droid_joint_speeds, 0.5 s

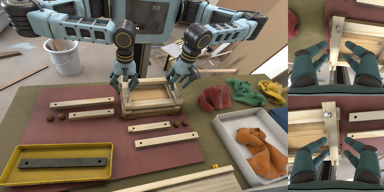R joints 93 46 -90 122 -87 91 -11, 382 -124 130, 0 -1 -100, -4 -100 1, 39, tips 18 -28 131, 19 27 131, -19 28 131, -19 -27 131. L joints 98 42 -93 118 -84 89 -6, 395 110 138, 0 0 -100, 14 -99 1, 40, tips 19 28 131, 19 -28 131, -19 -28 131, -19 27 131. Torso joints 663. Base. Camera 790 -162 551, -62 20 -76, 17 98 12

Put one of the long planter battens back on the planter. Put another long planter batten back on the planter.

[-0.02, 0.74, 0.01, 0.16, -0.03, 0.02, 0.79, 0.66, 0.000, 0.000, 0.000, 0.000, 0.000, 0.000, 0.000, 0.000, 0.000, 0.000, 0.000, 0.000, 0.10, -0.57, -0.06, -1.28, 0.11, 0.10, 1.08, 0.65, 0.000, 0.000, 0.000, 0.000, 0.000, 0.000, 0.000, 0.000, 0.000, 0.000, 0.000, 0.000, -0.003, 0.000, 0.000, 0.000]
